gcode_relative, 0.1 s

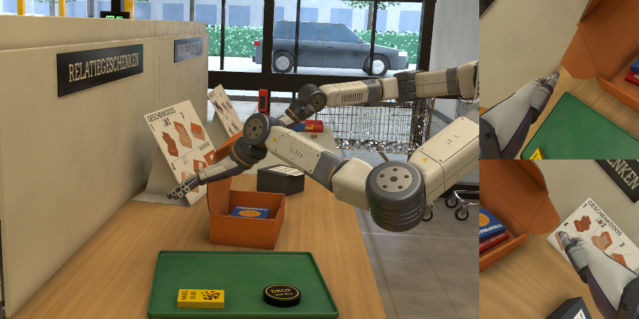R 675 -273 147, 11 4 -99, 94 31 12, 28, tips 56 104 74, 26 140 101, 4 154 102, -17 141 102, -40 123 85. L 674 238 131, 5 -1 -100, -99 10 -5, 28, tips 55 -104 74, 26 -141 101, 4 -153 102, -18 -145 97, -39 -120 89. Base. Camera 281 1493 538, 26 -94 -22, -96 -27 3

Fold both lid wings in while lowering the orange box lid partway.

T1 G91 G1 X21.0 Y6.2 Z-5.5 A-0.1 B1.2 C-0.1 S27.6
T2 G91 G1 X6.0 Y-1.1 Z-1.0 A0.0 B0.0 C0.0 S27.8
